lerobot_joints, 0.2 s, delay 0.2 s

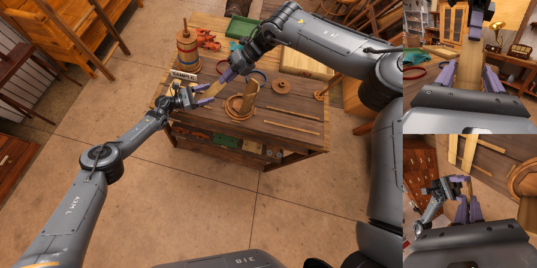R joints 102 28 -121 61 -47 52 -46, 634 -157 1080, -8 60 -80, 8 -79 -60, 9. L joints 60 7 -104 37 37 52 -91, 627 -100 1016, 11 -99 10, -99 -11 0, 63. Torso joints 485. Base. Camera 215 -8 1592, 36 -5 -93, -14 -99 0
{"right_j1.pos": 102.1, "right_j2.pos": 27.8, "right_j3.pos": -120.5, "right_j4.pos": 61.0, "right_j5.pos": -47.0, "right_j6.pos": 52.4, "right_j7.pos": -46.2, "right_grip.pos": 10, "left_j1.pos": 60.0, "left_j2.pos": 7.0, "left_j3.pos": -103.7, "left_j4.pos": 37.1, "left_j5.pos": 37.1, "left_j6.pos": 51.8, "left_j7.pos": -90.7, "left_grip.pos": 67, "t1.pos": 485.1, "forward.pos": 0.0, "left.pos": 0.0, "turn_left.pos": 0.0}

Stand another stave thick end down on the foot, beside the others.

{"right_j1.pos": 102.1, "right_j2.pos": 27.7, "right_j3.pos": -120.5, "right_j4.pos": 61.0, "right_j5.pos": -47.1, "right_j6.pos": 52.5, "right_j7.pos": -46.2, "right_grip.pos": 0, "left_j1.pos": 59.9, "left_j2.pos": 7.5, "left_j3.pos": -103.6, "left_j4.pos": 37.5, "left_j5.pos": 37.4, "left_j6.pos": 51.8, "left_j7.pos": -90.8, "left_grip.pos": 79, "t1.pos": 485.2, "forward.pos": 0.0, "left.pos": 0.0, "turn_left.pos": 0.0}
